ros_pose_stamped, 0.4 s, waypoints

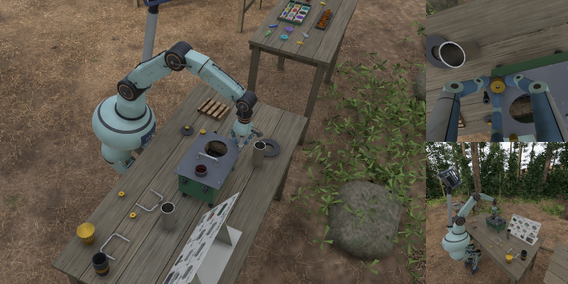R 560 -28 195, 1 -1 -100, -69 -72 0, 34, tips 0 -25 146, 22 12 146, -22 13 146. Base. Camera 955 -1329 1575, -27 65 -71, 90 42 5
pose: {position: {x: 0.5596, y: -0.0279, z: 0.1951}, orientation: {x: 0.928, y: -0.372, z: 0.004, w: 0.001}}
gripper: {position: 0.0339}
thumb: {thumb_x: 0.0000, thumb_y: -0.0247, thumb_z: 0.1460}
index: {index_x: 0.0217, index_y: 0.0124, index_z: 0.1464}
middle: {middle_x: -0.0218, middle_y: 0.0127, middle_z: 0.1465}
base: {forward: 0.0000, left: 0.0000, turn_left: 0.000}

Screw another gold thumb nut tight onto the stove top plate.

pose: {position: {x: 0.5582, y: -0.0283, z: 0.1942}, orientation: {x: 0.998, y: 0.070, z: 0.005, w: 0.000}}
gripper: {position: 0.0340}
thumb: {thumb_x: 0.0000, thumb_y: -0.0248, thumb_z: 0.1460}
index: {index_x: 0.0219, index_y: 0.0124, index_z: 0.1464}
middle: {middle_x: -0.0219, middle_y: 0.0131, middle_z: 0.1464}
base: {forward: 0.0001, left: 0.0000, turn_left: 0.000}
